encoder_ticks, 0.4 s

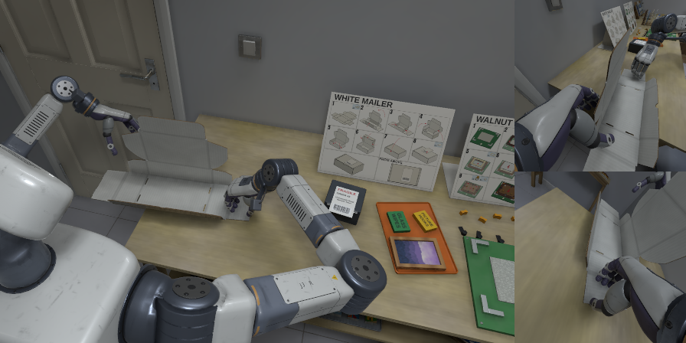R joints 57 53 -64 100 95 -63 -43, 512 -179 17, 1 0 -100, 19 98 1, 35, tips 13 21 125, 21 71 126, 4 70 125, -12 70 121, -27 72 109. L joints 54 37 -32 83 93 -88 -1, 566 174 139, -41 -37 -83, -72 70 5, 66, tips 15 -6 124, 21 -87 125, 4 -88 125, -13 -88 122, -28 -89 109. Torso joints 539. Base. Camera -140 -375 894, 67 15 -72, 24 -97 2
2694,2654,1322,3189,3128,1335,1561,35,13,21,125,21,71,126,4,70,125,-12,70,121,-27,72,109,2663,2475,1681,2988,3107,1043,2037,66,15,-6,124,21,-87,125,4,-88,125,-13,-88,122,-28,-89,109,539,0,0,2048

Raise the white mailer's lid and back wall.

2686,2652,1317,3180,3121,1341,1556,37,17,19,126,20,73,126,4,70,125,-12,70,121,-27,72,109,2661,2486,1661,3044,3091,1011,1892,70,15,-4,124,22,-89,125,4,-90,125,-13,-90,122,-28,-91,108,538,0,0,2048
